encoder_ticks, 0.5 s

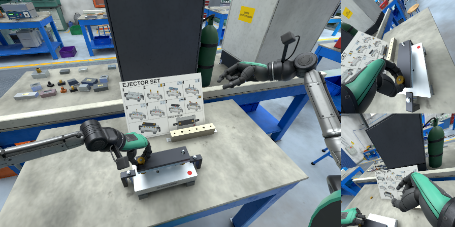R joints 21 44 13 93 88 -76 24, 518 -329 364, 6 84 -54, 100 -8 0, 16, tips 15 25 124, 15 68 125, 6 44 74, -10 40 66, -22 39 60. L joints 76 38 -98 105 67 -41 10, 431 -4 146, 0 1 -100, -46 89 1, 19, tips 13 -29 124, 24 -64 126, 5 -63 125, -10 -41 58, -21 -40 52. Torso joints 369. Base. Head -15 39. Camera 95 -22 637, 73 -20 -65, -26 -97 1
2287,2546,2202,3106,3047,1185,2324,16,15,25,124,15,68,125,6,44,74,-10,40,66,-22,39,60,2915,2485,938,3240,2816,1582,2160,19,13,-29,124,24,-64,126,5,-63,125,-10,-41,58,-21,-40,52,369,0,0,2048,1878,2492

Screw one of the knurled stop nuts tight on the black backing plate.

2284,2547,2205,3110,3048,1185,2324,15,15,26,124,15,69,125,6,44,74,-10,40,65,-21,39,59,2887,2408,1007,3052,3249,1420,1408,5,18,-46,119,22,-53,122,6,-56,122,-11,-43,56,-21,-41,51,369,0,0,2048,1878,2491
